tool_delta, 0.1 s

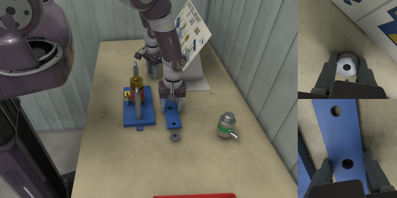R 74 598 616, -1 100 2, 100 0 8, 54. L 7 597 852, 0 100 0, 56 0 -83, 35. Base. Camera 618, -1 67 75, 100 2 0

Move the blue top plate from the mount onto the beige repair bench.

R499500508499501500522 L500500500500500500490 B500500500
